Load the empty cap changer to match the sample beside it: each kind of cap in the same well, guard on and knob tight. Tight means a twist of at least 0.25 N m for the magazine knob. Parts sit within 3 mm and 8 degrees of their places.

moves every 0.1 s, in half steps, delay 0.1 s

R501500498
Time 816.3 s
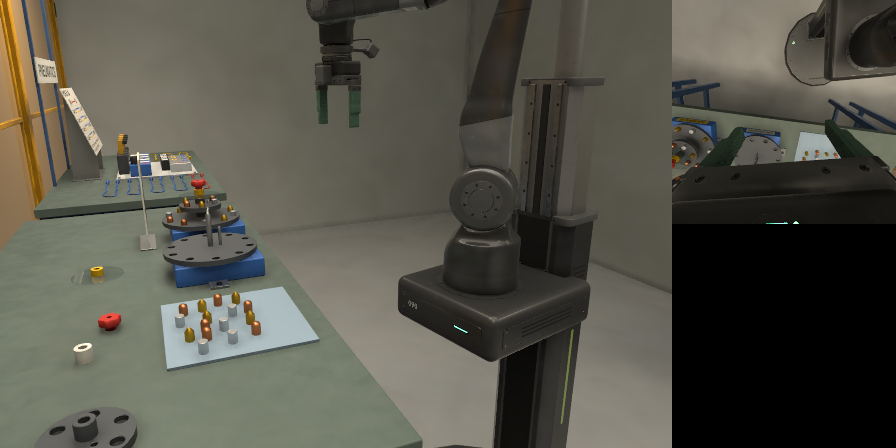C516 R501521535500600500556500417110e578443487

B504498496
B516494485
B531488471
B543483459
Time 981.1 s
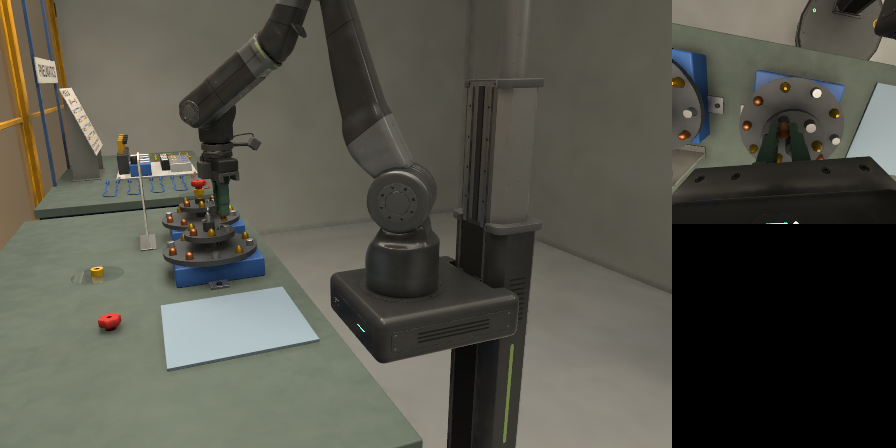C516 R434570535500600500558500418015e494450500

R506516500
R504522500
R502522498
R502518498
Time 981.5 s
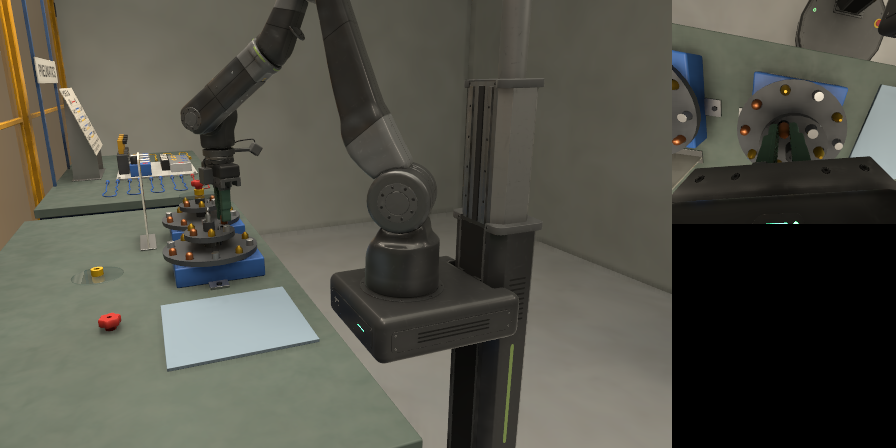C516 R435575535500600500558500418015e491451501

R502514498500498500515
R502508500500498500509
hold
hold
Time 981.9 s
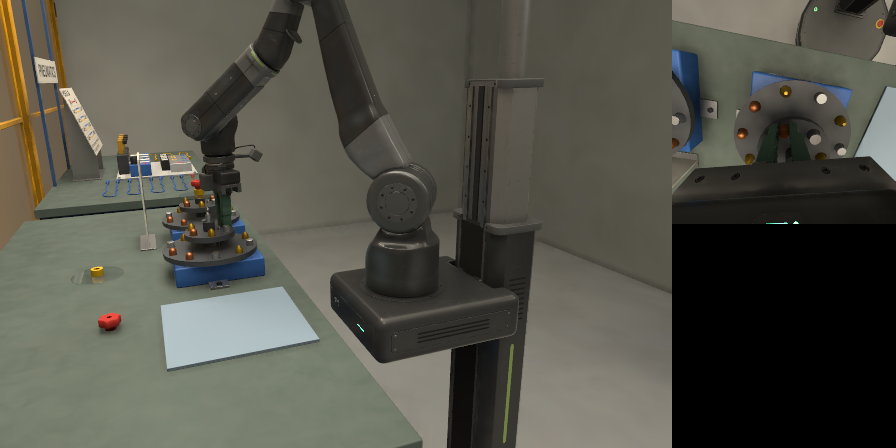C516 R435577535500600500558500419015e490452501

hold
hold
R502496498
R502486498
R500472498500500500520
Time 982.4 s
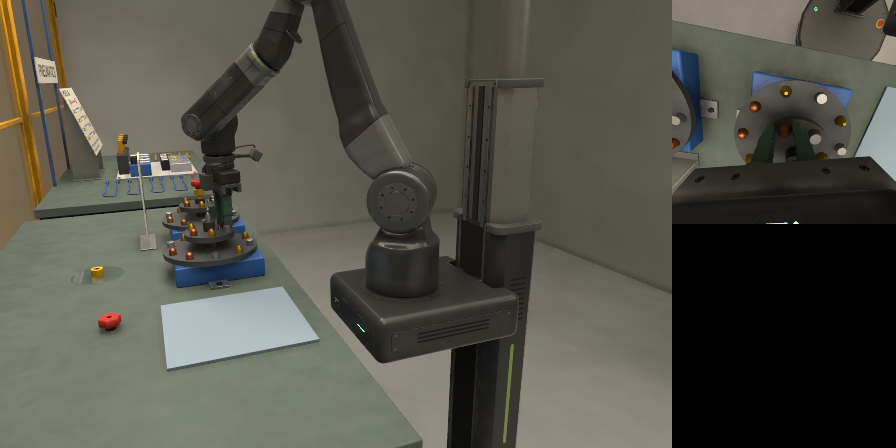C516 R435577535500600500558500419024e491451501

R500446498500502500500
R498424498
R486416495500504500500
R469426491500506500500
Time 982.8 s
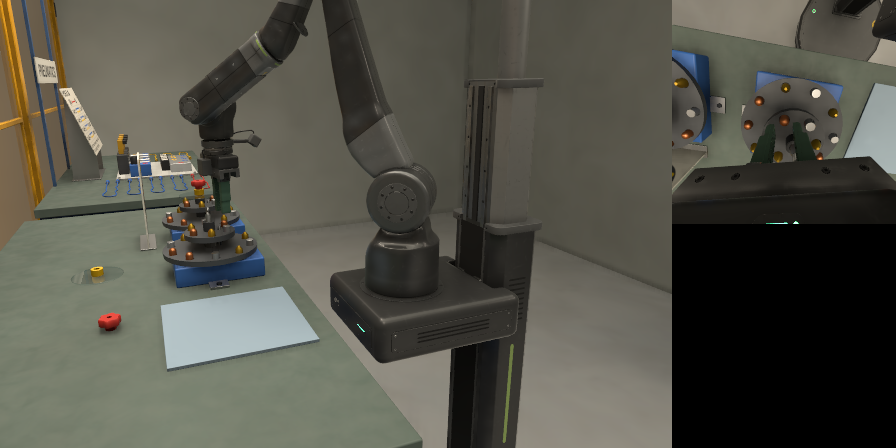C516 R434564535500600500557500418036e499448498

R443456485500508500500
R421488482500508500500
R407518479500508500500
R405532478500510500500
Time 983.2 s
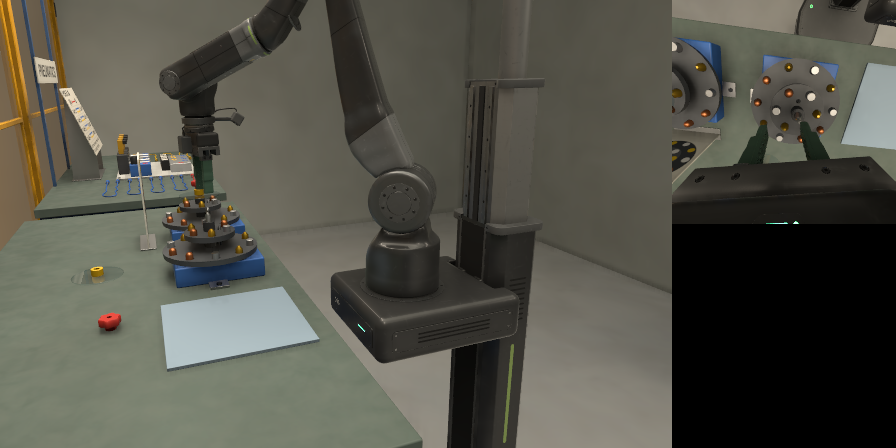C516 R421557532500600500552500415044e490451498

R407542479500510500500
R407546479500510502500
R409548479500510502500
R411548479500508502500
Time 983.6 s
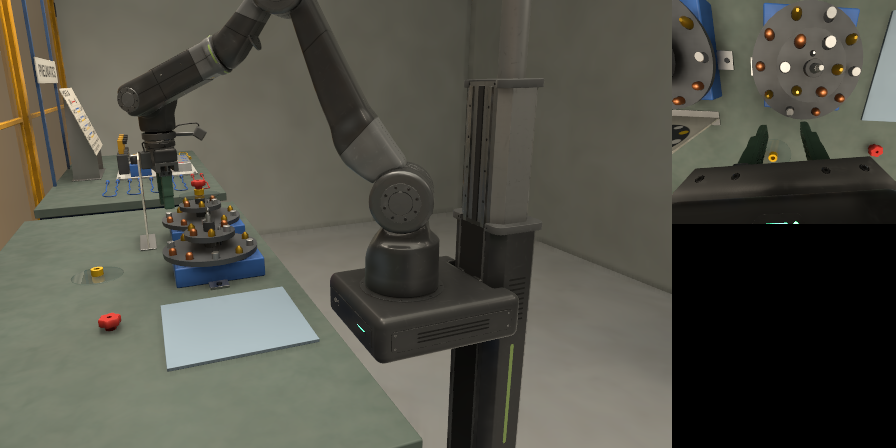C516 R400566528500600500546500411044e472461498

R413552479500508502500
R413554479500510502500
R413554481500510502500
R417556481500510502500
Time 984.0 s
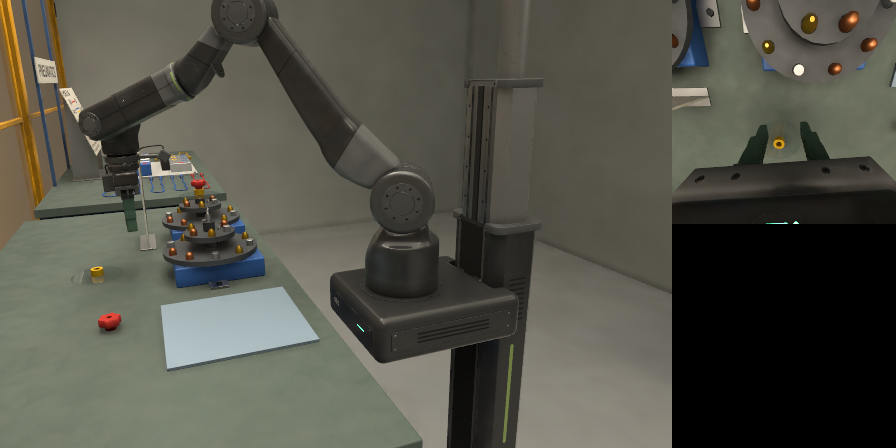C516 R381578523500600500540500408044e455475497

R425558482500508502500
R437558485500506502500
R461546491
R484532495
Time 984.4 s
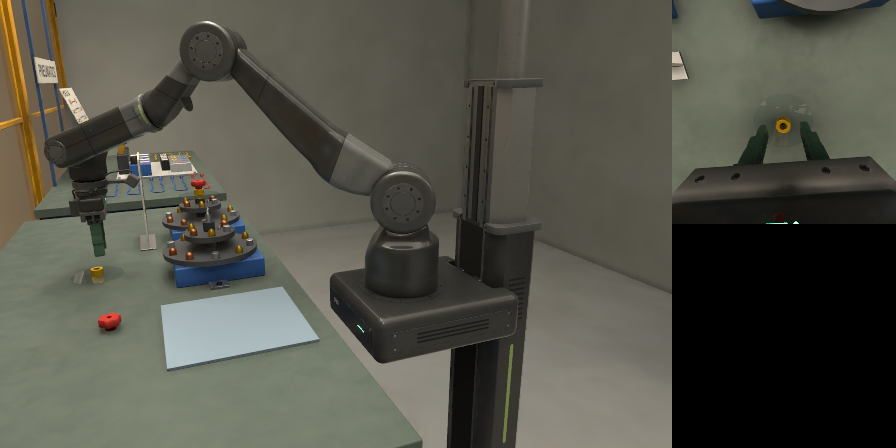C516 R366590520500600500535500406044e444488496

R498514498
hold
hold
hold
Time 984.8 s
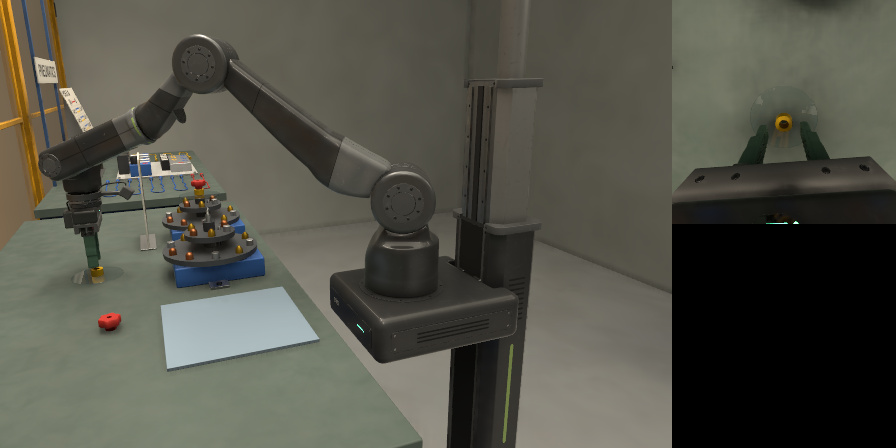C516 R365593520500600500535500406044e443490496

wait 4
R504510500
R506522500
R506528500
R502524498
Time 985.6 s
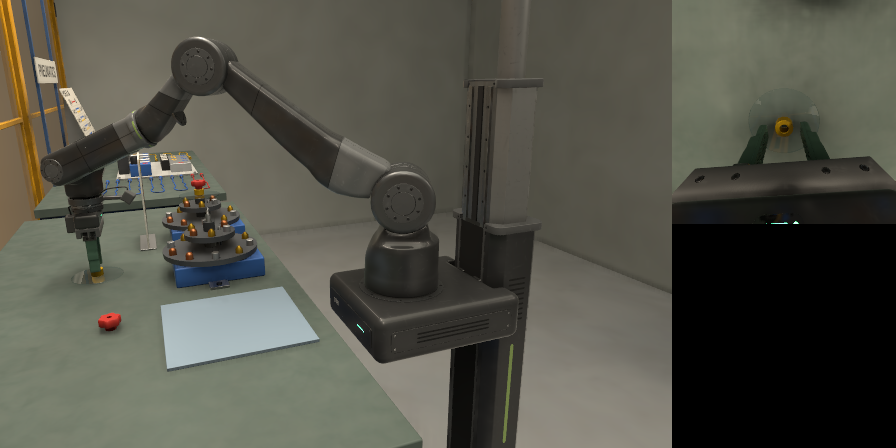C516 R365597520500600500535500406044e442491497

R502514498
hold
hold
R502498498500500500470
hold
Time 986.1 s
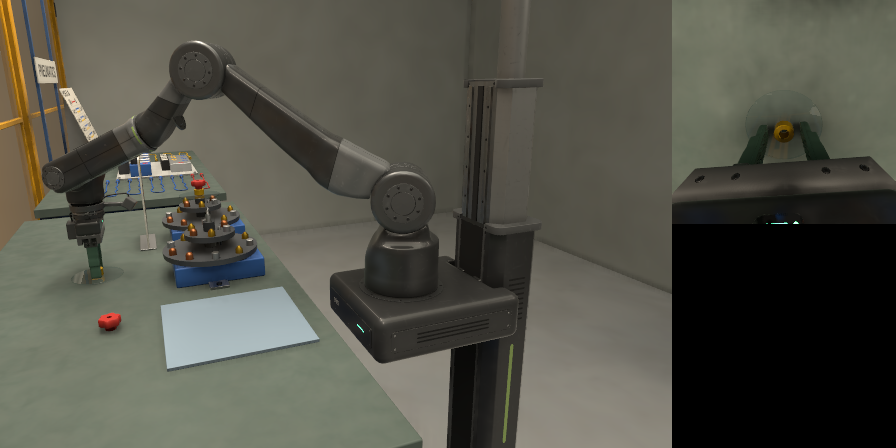C516 R365599520500600500535500406044e441492497

hold
hold
hold
hold
